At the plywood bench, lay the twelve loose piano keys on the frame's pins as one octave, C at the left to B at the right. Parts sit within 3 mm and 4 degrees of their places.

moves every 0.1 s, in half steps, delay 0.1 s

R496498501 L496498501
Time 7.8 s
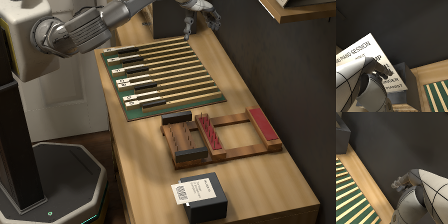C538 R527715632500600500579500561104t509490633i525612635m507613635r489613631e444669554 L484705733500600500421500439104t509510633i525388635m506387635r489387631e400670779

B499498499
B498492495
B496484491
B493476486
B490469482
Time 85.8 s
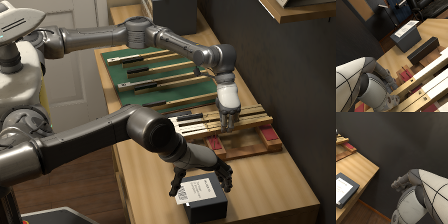C538 R515715452500600500598500521104t509490633i525612635m507613635r489613631e407670417 L546769566503600497482504598007t516462634i525438635m508439635r489453560e473724646

L498500501t501484495
Lt501484495
Lt501484495
Lt501484495
Lt501492498i500503499m499505498
Lt500501500i500499500m500500501
Lm500499500
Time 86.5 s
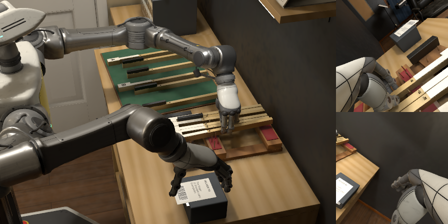C538 R515715452500600500598500521104t509490633i525612635m507613635r489613631e407670417 L546769566503600497482504598009t516463634i526438635m507439636r489453560e473724646

hold
Lt500501500i500499500m500499499
Lt500502500i500498500m500499500
Lt499504500i500496500m500497500
Li500497500
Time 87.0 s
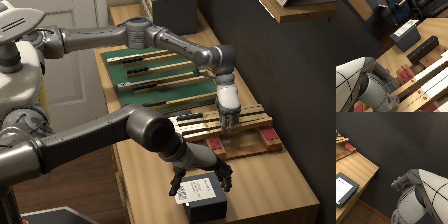C538 R515715452500600500598500521104t509490633i525612635m507613635r489613631e407670417 L546769566503600497482504598013t516464634i526435635m508436636r489453560e473724646

Lt499505500i500499500
hold
L497488503t499505500
L497474503
L486460517501498502500
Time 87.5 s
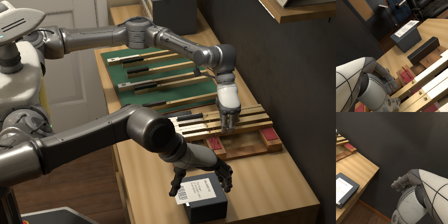C538 R515715452500600500598500521104t509490633i525612635m507613635r489613631e407670417 L546766566503600497481504598019t515469634i525434635m508434636r489453560e473723646

L471452540501496502500t500498500m500498499r500502505
L457462564501494502500t500497500i500499500r500503507e473474567
L446482582503492503500m499499500r500503507
L439496593503490503500r500501506
L439502593501492504500
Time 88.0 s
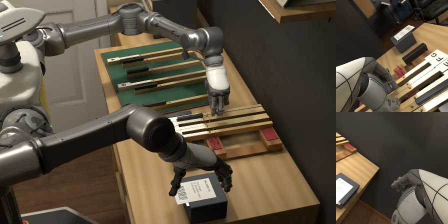C538 R515715452500600500598500521104t509490633i525612635m507613635r489613631e407669417 L534759584502600499475502597018t516467634i526433635m507433635r489456568e463718666

L439502593501494504500r500500503
L439504593501496504500
L439506593501496504500e434496574
L439508593e430496569
L439510595e426500562
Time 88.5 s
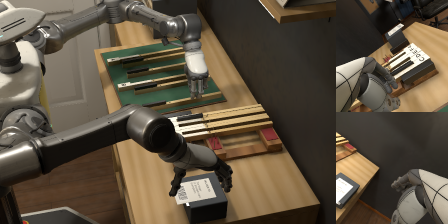C538 R515715452500600500598500521104t509490633i525612635m507613635r489613631e407670417 L518761609500600500470500596018t516467634i526433635m507433636r489456571e445718687

L439510593e424498556
L439510593e424496553
L439510593e419492547
L438512594
L441512594
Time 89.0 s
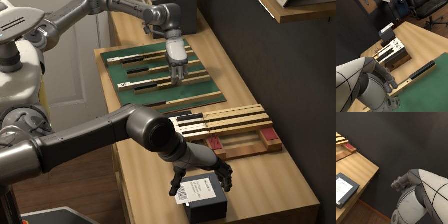C538 R515715452500600500598500521104t509490633i525612635m507613635r489613631e407669417 L502764634500600500470500596018t516467634i526433635m507433636r489456571e422716702

L441510591
L439510593
L438510594
L439510593
L441510591e432472510
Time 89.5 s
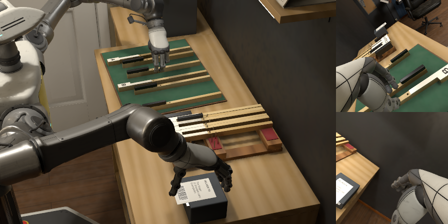C538 R515715453500600500598500521104t509490633i525612635m507613635r489613631e407669417 L486766659500600500471500596018t516467634i526433635m507433636r489456571e399711709

L441512594
L441510591
L443510587
L453508571
L467504551
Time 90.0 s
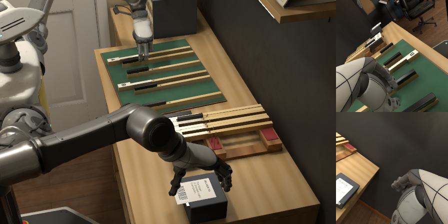C538 R515715453500600500598500521104t509490633i525612635m507613635r489613631e407670417 L472769682500600499471501596018t516467634i526433635m507433636r489456571e382704710

L482502528
hold
hold
hold
hold
hold
